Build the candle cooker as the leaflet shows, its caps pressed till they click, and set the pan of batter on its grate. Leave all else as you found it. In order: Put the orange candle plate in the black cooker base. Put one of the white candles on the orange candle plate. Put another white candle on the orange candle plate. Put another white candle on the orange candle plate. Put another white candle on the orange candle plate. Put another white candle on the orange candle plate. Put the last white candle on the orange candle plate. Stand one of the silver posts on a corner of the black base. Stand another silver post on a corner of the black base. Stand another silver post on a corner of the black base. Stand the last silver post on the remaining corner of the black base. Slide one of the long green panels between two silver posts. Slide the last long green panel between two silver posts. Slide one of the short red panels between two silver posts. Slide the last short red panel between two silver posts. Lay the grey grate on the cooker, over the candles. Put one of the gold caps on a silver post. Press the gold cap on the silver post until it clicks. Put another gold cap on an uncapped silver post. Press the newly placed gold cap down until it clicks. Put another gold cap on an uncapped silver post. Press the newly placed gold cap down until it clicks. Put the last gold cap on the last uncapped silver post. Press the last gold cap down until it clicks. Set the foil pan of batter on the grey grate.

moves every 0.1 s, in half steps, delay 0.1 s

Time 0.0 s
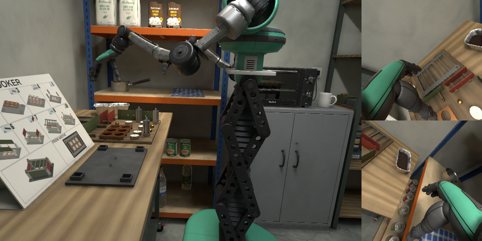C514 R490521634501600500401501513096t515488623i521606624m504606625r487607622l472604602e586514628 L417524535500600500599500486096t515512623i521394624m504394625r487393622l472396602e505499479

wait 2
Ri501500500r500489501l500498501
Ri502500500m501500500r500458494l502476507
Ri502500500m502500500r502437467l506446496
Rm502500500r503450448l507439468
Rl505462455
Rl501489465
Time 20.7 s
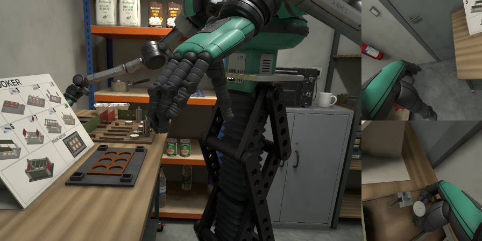C514 R379577498499600502426501433033t515522624i524571625m507570626r490540566l479539559e471496528 L508519335500600500588500548096t515512623i521394624m504394625r487393622l472396602e608498361

Rt500508499l501500497
Rr500500497
Rr500500497l501500498
Rr500500497l500500498
hold
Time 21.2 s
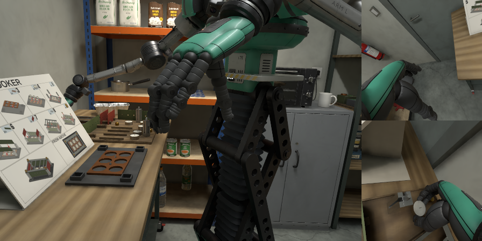C514 R379577498499600502426501433032t515523624i524571625m506570625r491540561l479539555e471496528 L508519335500600500588500548096t515512623i521394624m504394625r487393622l472396602e608498361

R500496500r500500497l500500498
R500476500
R501454504
R504432515500504500500r499501499l500501499
R508422529500506500500
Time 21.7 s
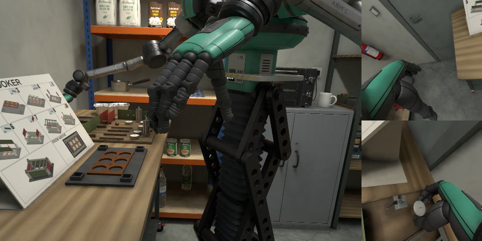C514 R379568499499600502425501433032t515523624i524571625m506570625r490540558l479540553e473494535 L508519335500600500588500548096t515512623i521394624m504394625r487393622l472396602e608498361

R511426554500510500500
R512438576500516498500t501509498i499494499m501496498r500501499l500501499
R514458591500518498500t501511498m500495498
R515478597498520500500r500501499l500501499
R515492601498520500500i499494499r500501499
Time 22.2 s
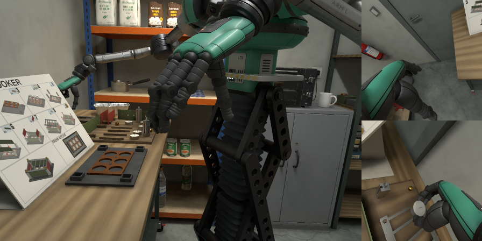C514 R382554519499600502417501445032t515523624i524571625m506570625r490541557l478541552e480484552 L508519335500600500588500548096t515512623i521394624m504394625r487393622l472396602e608498361

R513498601500520498500t500507499i499495499m500497499r500502499
R513500597500520498500
R513500588500518500500e518470529
R511500570500514500500
R507500551500512500500
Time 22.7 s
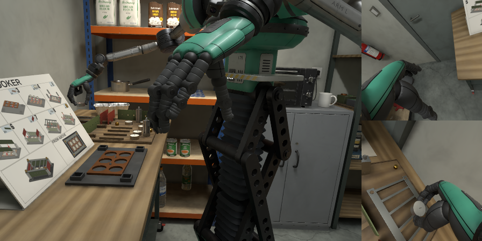C514 R385553543500600502409500459032t514523624i524570625m506570625r490543556l478542551e485477560 L508519335500600500588500548096t515512623i521394624m504394625r487393622l472396602e608498361

R504500529
hold
hold
hold
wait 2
B496505500
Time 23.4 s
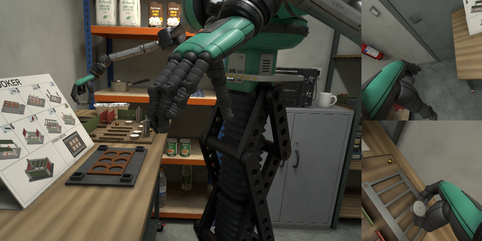C514 R386553547500600502407500462032t514523624i524570625m506570625r490543556l478542551e486477561 L508519335500600500588500548096t515512623i521394624m504394625r487393622l472396602e608498361

B489513500
B482522499
B477528499
B475530499
B475529499
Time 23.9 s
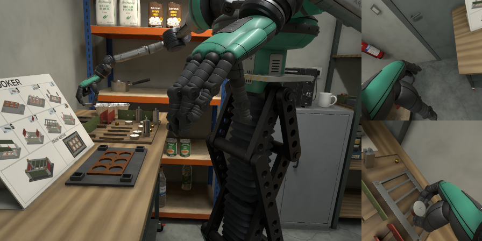C514 R397554543500600502407501462032t514523624i524570625m506570625r490543556l478542551e500477556 L519519331501600500588500548096t515512623i521394624m504394625r487393622l472396602e622498356

B479525499
B485518499
B493508500
R492506503500500498500
hold
